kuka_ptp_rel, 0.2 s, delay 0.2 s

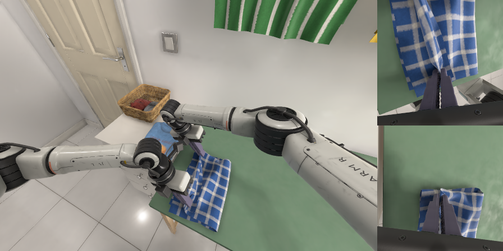R joints 79 -7 -101 52 -104 99 87, 502 -55 820, -3 -43 -90, -43 -81 40, 5. L joints 63 33 -89 116 -103 67 56, 303 5 814, -16 -37 -92, -37 -84 40, 4. Torso joints 370. Base. Head 0 45. Camera 151 0 1342, 71 0 -71, 0 -100 0

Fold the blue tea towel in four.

R: PTP_REL {A1 -0.03, A2 -0.26, A3 -0.04, A4 -0.41, A5 0.00, A6 0.02, A7 -0.15}
R: GRIP(2.5)
L: PTP_REL {A1 -0.21, A2 0.36, A3 0.05, A4 0.05, A5 -0.06, A6 -0.35, A7 -0.02}
L: GRIP(1.2)
